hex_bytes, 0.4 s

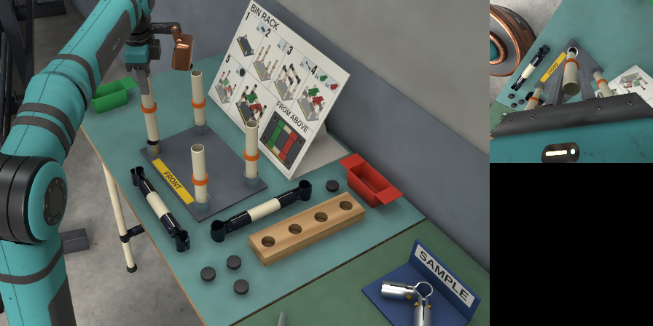R -236 773 1076, 1 100 -1, 1 1 100, 27. Camera 1798, 0 69 72, 100 0 0

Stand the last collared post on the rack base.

81F81983A800800800FCD
